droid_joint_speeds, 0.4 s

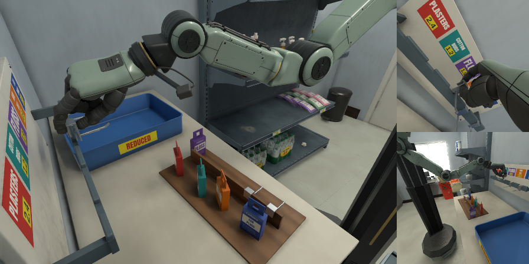R joints -56 45 67 -10 -50 -15, 579 688 322, 49 17 -85, 34 87 37, 0, tips 24 69 139, 29 99 150, 7 43 92, -13 40 81. Torso joints 784. Camera 178 892 552, 45 -70 -54, -84 -54 -1

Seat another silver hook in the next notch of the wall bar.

[-0.05, 0.03, -0.20, -0.23, 0.07, 0.26, 1.00, 0.000, 0.000, 0.000, 0.000, 0.000, 0.000, 0.000, 0.000, 0.000, 0.000, 0.000, 0.000, 0.000]
